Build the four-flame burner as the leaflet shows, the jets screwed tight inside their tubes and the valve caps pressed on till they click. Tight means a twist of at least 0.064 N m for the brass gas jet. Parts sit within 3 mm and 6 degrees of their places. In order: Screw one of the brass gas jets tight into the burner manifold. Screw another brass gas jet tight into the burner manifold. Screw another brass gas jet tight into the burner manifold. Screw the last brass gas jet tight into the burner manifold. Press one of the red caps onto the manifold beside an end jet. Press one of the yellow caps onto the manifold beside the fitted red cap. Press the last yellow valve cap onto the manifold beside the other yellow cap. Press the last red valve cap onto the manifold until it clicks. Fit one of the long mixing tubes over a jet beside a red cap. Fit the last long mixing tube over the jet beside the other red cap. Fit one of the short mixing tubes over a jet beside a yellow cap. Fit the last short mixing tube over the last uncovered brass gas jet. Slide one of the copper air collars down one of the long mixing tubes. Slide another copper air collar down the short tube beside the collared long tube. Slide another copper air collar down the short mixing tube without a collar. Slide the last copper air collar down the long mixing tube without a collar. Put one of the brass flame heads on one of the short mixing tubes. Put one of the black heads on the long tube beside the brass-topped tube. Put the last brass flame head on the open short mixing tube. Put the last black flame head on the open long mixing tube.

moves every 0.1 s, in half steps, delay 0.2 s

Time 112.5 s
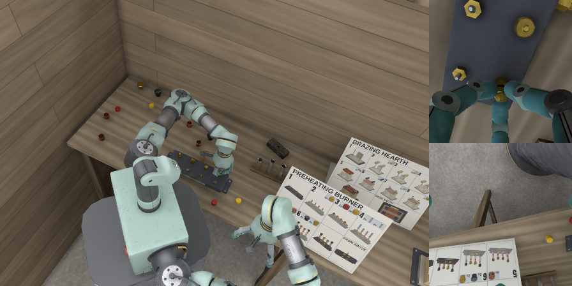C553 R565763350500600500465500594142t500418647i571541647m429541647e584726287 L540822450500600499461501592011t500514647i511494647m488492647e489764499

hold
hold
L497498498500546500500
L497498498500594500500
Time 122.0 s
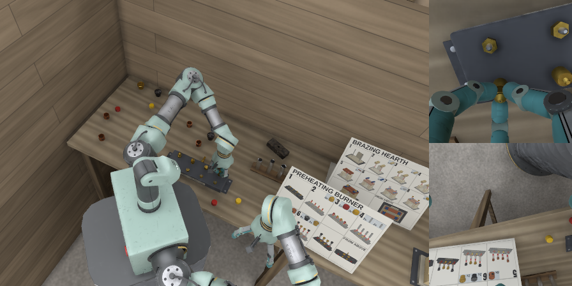C553 R565763350500600500465500594142t500418647i571541647m429541647e584726287 L540823450500600499403500524008t500512646i510493646m489493647e498731496

L498498499500506500500t500503500i503499500m498498500
L498498499500472500500t500504499i504498499m498498499
L498498499500424500500t500504500m497498500
L499498497500380500500t500502500i503498500m497499500
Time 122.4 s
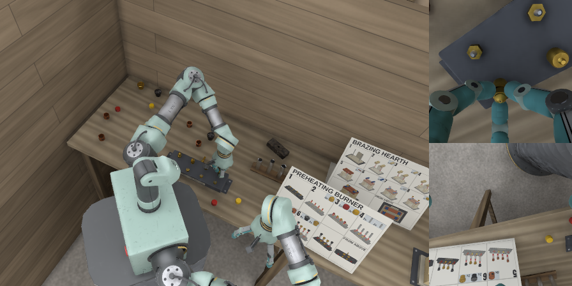C553 R565763350500600500465500594142t500418647i571541647m429541647e584726287 L540823450500600500411500545013t500514646i512492647m487492647e499729496

L498498499500358500500t500501501
L498496499500350500500t500501500i501500500
L498496499500350500500t500501500
L498496499500348500500e495530504
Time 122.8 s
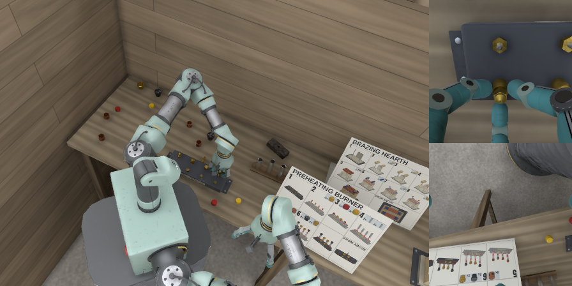C553 R565763350500600500465500594142t500418647i571541647m429541647e584726287 L541823450500600500402500482020t500517647i515490647m484490647e498732497

L498498499500350500500
L498498499500348500500
L497498498500350500500
L498498499500348500500
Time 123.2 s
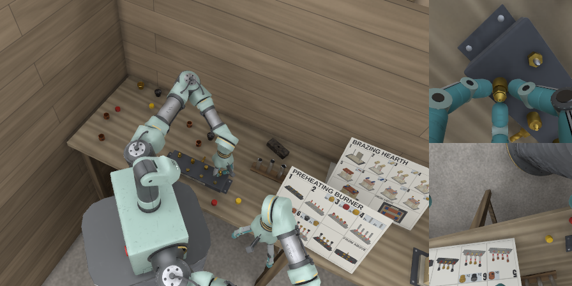C553 R565763350500600500465500594142t500418647i571541647m429541647e584726287 L540823450500600500451500413020t500518646i515491646m484490647e496737498

L498496499500350500500
L499496497502348501500
L499498497502350501500
L499498497502348501500e496530503
